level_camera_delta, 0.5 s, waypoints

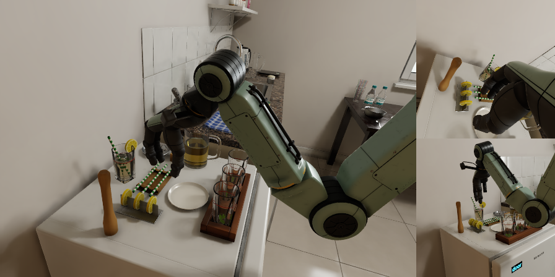R -72 317 479, 1 100 0, -71 0 71, 49, tips 20 23 149, 30 90 150, 8 90 150, -13 49 80. Camera 527, 4 45 89, 100 -9 0

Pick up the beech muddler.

R426489487500481501496t500500500i500499499m500498500r500500501
